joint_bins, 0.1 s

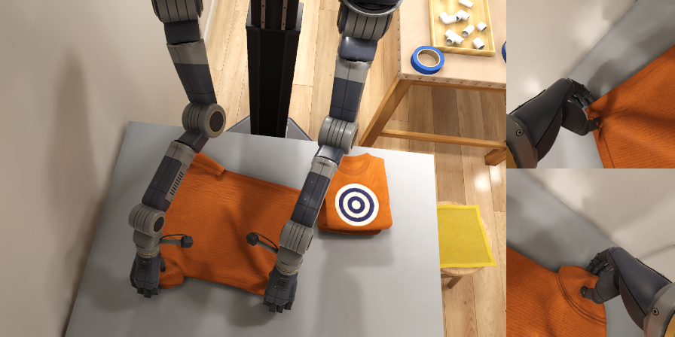R joints -15 39 40 53 -15 -49 -15, 654 -234 802, 0 0 -100, 100 -7 0, 35, tips 15 22 124, 21 71 125, 4 72 125, -12 73 122, -28 75 109. L joints -2 37 -18 51 6 -50 8, 646 87 803, 0 0 -100, -98 18 0, 35, tips 15 -22 124, 21 -72 126, 4 -72 126, -12 -73 122, -28 -75 109. Torso joints 639. Base. Camera 739 56 1890, -38 -6 -92, -13 99 -1

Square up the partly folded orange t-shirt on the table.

128 128 128 127 128 129 128 93 128 128 128 128 128 128 128 128 128 128 128 128 128 128 128 128 128 128 128 130 129 127 93 128 128 128 128 128 128 128 128 128 128 128 128 128 128 128 128 128 128 128
